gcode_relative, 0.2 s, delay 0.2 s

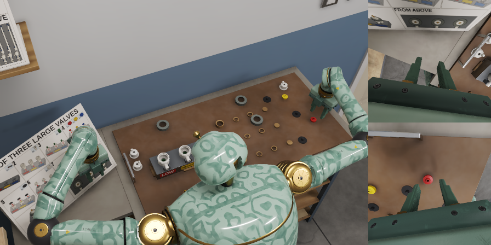R 415 -606 75, 1 -1 -100, -97 -26 -1, 42. L 443 344 147, 0 0 -100, 22 -98 0, 35. Base. Camera -355 362 1348, 58 -26 -78, -40 -92 1

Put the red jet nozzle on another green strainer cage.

T1 G91 G1 X2.0 Y2.3 Z-12.9
